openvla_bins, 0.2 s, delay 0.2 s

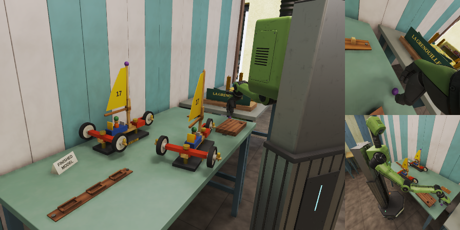R 393 -22 1539, -3 95 31, -3 -31 95, 38, tips 15 20 124, 24 73 125, 6 74 126, -10 40 66. Base. Camera 493, 3 -95 -31

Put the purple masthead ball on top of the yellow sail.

128 138 131 129 128 128 102 128 128 128 128 128 128 128 128 128 128 128 128 128 128 128
